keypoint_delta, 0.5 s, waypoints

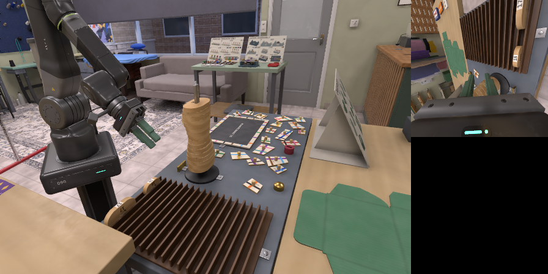R -166 289 594, 69 65 -32, -58 76 30, 24. Base. Camera 464, -2 43 90, 100 5 0

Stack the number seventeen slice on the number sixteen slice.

R497525399414590540390551552 B500500500
